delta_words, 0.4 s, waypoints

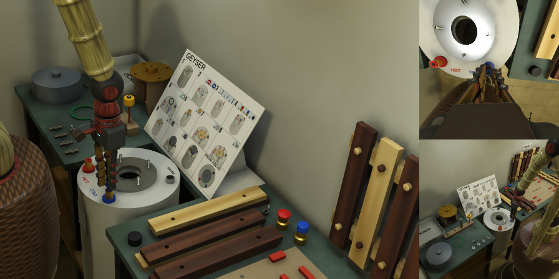R -201 902 1191, 0 100 -1, 65 0 -76, 17. Base. Camera 986, 4 54 84, 100 -7 0

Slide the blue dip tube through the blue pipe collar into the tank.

R down 11 tipaway 0 close 4 B500500500
